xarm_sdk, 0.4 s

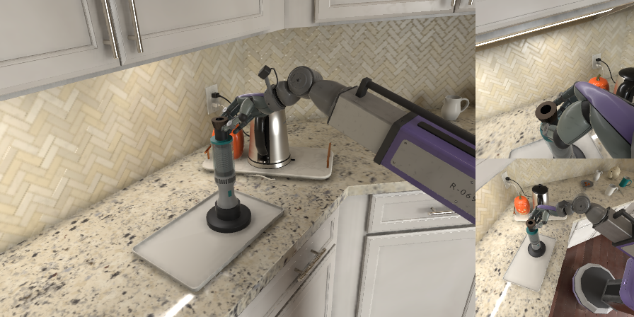R 743 229 1204, 20 76 -62, 97 -24 1, 25, tips 21 27 121, 24 69 123, 3 64 122, -12 61 120, -27 62 108. Camera 11 668 1535, 75 -49 -45, -57 -82 -6
arm.set_servo_cartesian([743.3, 229.3, 1204.2, 179.1, -52.0, 76.7])
arm.set_gripper_position(228)
arm.move_thumb(20.6, 26.7, 121.1)
arm.move_index(23.7, 69.2, 123.3)
arm.move_middle(3.4, 64.1, 122.2)
arm.move_ring(-12.2, 60.6, 119.6)
arm.move_little(-27.5, 62.2, 108.0)

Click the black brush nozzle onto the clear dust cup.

arm.set_servo_cartesian([744.7, 231.0, 1201.6, 179.8, -51.6, 76.3])
arm.set_gripper_position(91)
arm.move_thumb(18.3, 52.0, 112.1)
arm.move_index(20.6, 52.5, 119.4)
arm.move_middle(4.3, 57.0, 120.1)
